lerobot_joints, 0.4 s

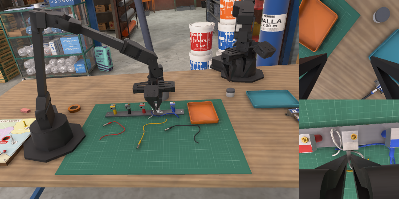R joints 74 13 109 5 58 105, 153 -97 47, -6 4 -100, 55 83 0, 4. L joints 51 3 102 3 75 53, 281 179 140, -4 -3 -100, -4 100 -3, 66. Camera 812 -440 484, -79 38 -47, 48 87 -9
{"right_j1.pos": 73.8, "right_j2.pos": 12.7, "right_j3.pos": 108.6, "right_j4.pos": 4.9, "right_j5.pos": 57.7, "right_j6.pos": 104.8, "right_grip.pos": 7, "left_j1.pos": 51.3, "left_j2.pos": 3.3, "left_j3.pos": 101.9, "left_j4.pos": 2.7, "left_j5.pos": 75.0, "left_j6.pos": 52.7, "left_grip.pos": 100}

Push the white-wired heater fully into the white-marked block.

{"right_j1.pos": 74.1, "right_j2.pos": 13.1, "right_j3.pos": 108.0, "right_j4.pos": 4.8, "right_j5.pos": 58.4, "right_j6.pos": 105.3, "right_grip.pos": 0, "left_j1.pos": 51.3, "left_j2.pos": 3.2, "left_j3.pos": 101.9, "left_j4.pos": 2.7, "left_j5.pos": 75.0, "left_j6.pos": 52.6, "left_grip.pos": 100}
